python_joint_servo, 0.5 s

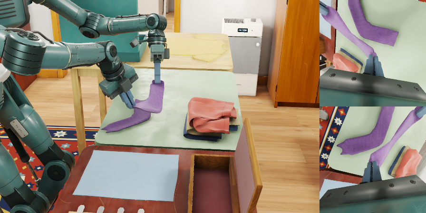R joints 77 28 -100 99 -117 54 -59, 483 -23 842, 28 31 -91, 61 67 42, 3. L joints 40 31 -33 80 65 -87 36, 534 192 841, 9 -42 -90, -19 88 -43, 3. Torso joints 404. Base. Camera 778 -1211 1414, -15 89 -43, 99 16 0
right.servo_j([1.337, 0.495, -1.750, 1.724, -2.046, 0.939, -1.026])
right.gripper.move(0.003)
left.servo_j([0.692, 0.540, -0.574, 1.401, 1.132, -1.521, 0.625])
left.gripper.move(0.003)
torso.move(0.404)
base.move(0.000, 0.000, 0.000)

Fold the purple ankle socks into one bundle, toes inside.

right.servo_j([1.311, 0.514, -1.787, 1.839, -2.160, 0.955, -0.893])
right.gripper.move(0.006)
left.servo_j([0.584, 0.597, -0.556, 1.539, 1.132, -1.497, 0.671])
left.gripper.move(0.006)
